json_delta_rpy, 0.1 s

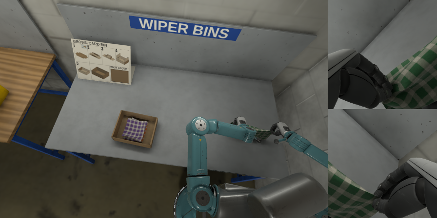R 539 -224 969, 11 0 -99, 99 -1 11, 0, tips 15 42 122, 20 56 125, 5 57 124. L 533 -2 948, 9 0 -100, -100 1 -9, 0, tips 15 -45 122, 21 -53 124, 4 -54 125. Base. Camera 46 424 1978, 44 5 -90, 19 -98 5

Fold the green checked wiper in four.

{"right": {"position": {"x": 4.6, "y": 3.1, "z": 4.9}, "rotation": {"roll": 0.0, "pitch": -0.5, "yaw": -0.1}}, "left": {"position": {"x": 3.5, "y": 3.5, "z": 7.2}, "rotation": {"roll": -0.3, "pitch": -0.7, "yaw": 0.0}}}
